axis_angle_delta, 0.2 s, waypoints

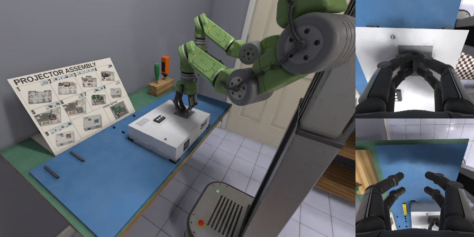R 471 -259 185, 0 0 -100, -100 -1 0, 43, tips 19 -30 146, 18 29 147, -18 29 146, -18 -30 146. L 361 47 100, 0 -1 -100, -100 -1 0, 7, tips 18 12 146, 18 -11 147, -18 -11 146, -18 13 146. Base. Camera 16 686 506, 43 -73 -53, -84 -54 6

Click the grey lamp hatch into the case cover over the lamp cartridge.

right position: 0.0 0.0 0.0; rotation: 0.64 -0.03 -0.76 0.6; gripper: 4.2; thumb: 0.0 0.0 0.0; index: 0.0 0.0 0.0; middle: 0.0 0.0 0.0; ring: 0.0 -0.1 0.0
left position: 0.0 0.0 0.3; rotation: 0.51 -0.53 0.68 0.9; gripper: 0.9; thumb: 0.0 0.1 0.0; index: 0.0 -0.1 0.0; middle: 0.0 -0.1 0.0; ring: 0.0 0.1 0.0
base: 0.0 0.0 0.0
